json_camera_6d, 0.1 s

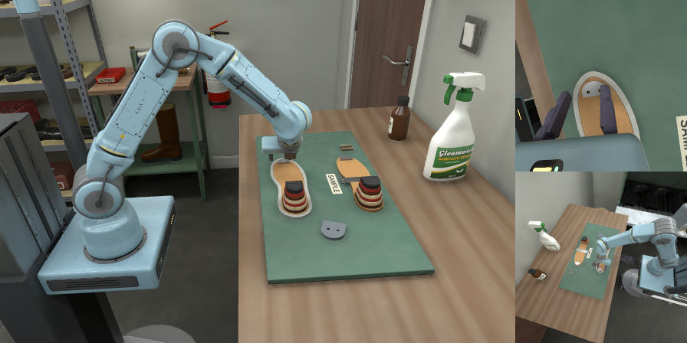R 92 -46 1090, 3 43 90, 100 -4 -1, 45. Base. Camera 584, -4 -85 -52
{"arm": {"position": [0.092, -0.046, 1.090], "rotation": [-0.026, -0.901, 0.434, 0.999, -0.036, -0.013], "gripper": 0.045}, "base": [0.000, 0.000, 0.000]}

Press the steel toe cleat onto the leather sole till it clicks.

{"arm": {"position": [0.077, -0.048, 1.093], "rotation": [-0.027, -0.901, 0.434, 0.999, -0.037, -0.014], "gripper": 0.045}, "base": [0.000, 0.000, 0.000]}
